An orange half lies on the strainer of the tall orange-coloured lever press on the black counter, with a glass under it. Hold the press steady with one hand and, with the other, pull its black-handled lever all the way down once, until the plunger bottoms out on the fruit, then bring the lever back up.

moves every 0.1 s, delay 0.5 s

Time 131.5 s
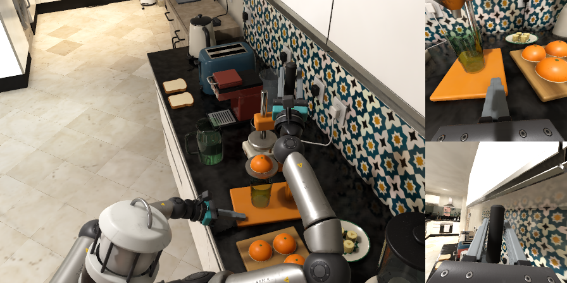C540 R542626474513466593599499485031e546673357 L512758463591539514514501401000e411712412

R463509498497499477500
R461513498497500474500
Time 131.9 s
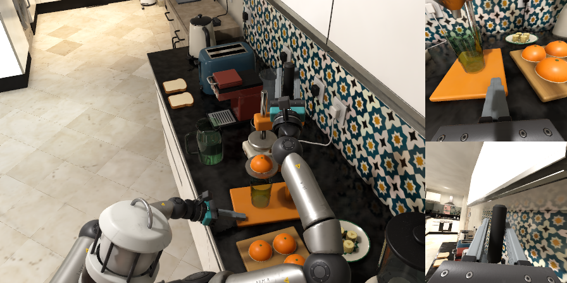C540 R538627473510465593598489485031e545673356 L513758463591539514514501401000e411712412

R464525498496499473500e496498494
R467529498496499473500e496498495
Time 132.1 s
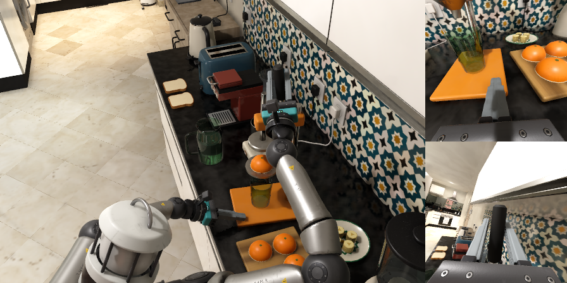C540 R530628472504466594595472486031e544671355 L512758463591539514514501401000e411712412

R471533499496499472500e496496495
R474535499496499472500e496495495
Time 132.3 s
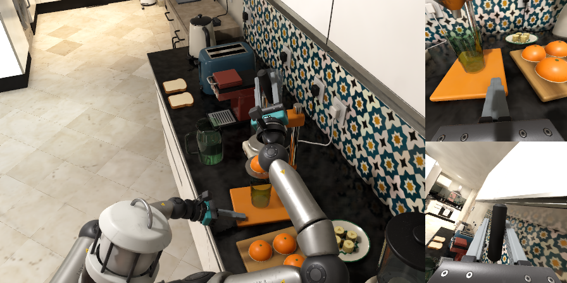C540 R522632471497467595587453486031e543670353 L512758463591539514514501401000e411712412

R478537499496499473500e496496496
R482537500496499474500e496496497
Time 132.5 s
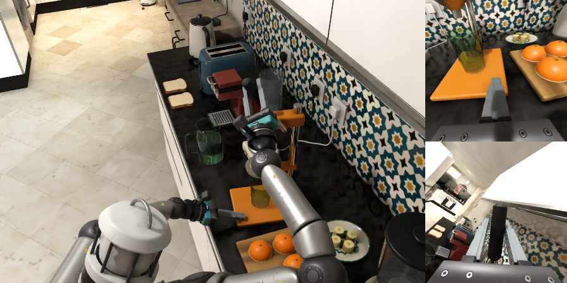C540 R514637470491471595576436488031e542669351 L512758463591539514514501401000e411712412

R488535500496499476500e496496498
R491533501496499478500e496496499
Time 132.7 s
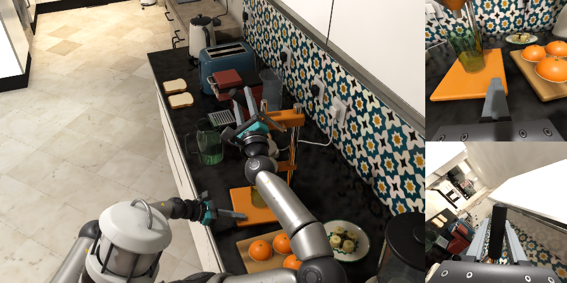C540 R508644469485475596561422490031e541668350 L512758463591539514514501401000e411712412

R495530501496500481500e497496499
R497528501497500483500e497496500
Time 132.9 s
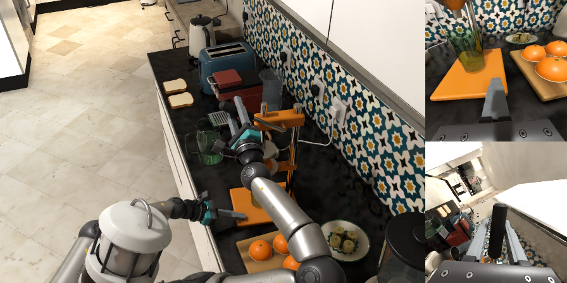C540 R503652469480481596544411492031e540668349 L512758463591539514514501401000e411712412

R499523501497499486500e498497500 L500505500
R500520501498499488500
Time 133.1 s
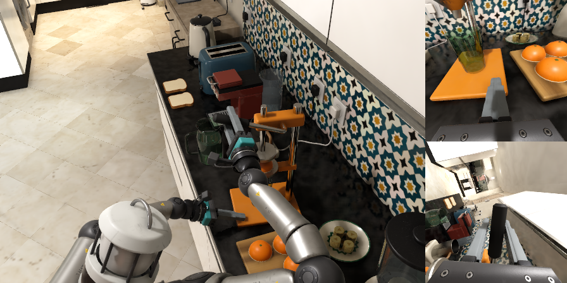C540 R500659469476487596527404494031e540667349 L512758463591539514514501401000e411712412

R501516501498500490500 L500506500
R501513501498500492500 L500506500
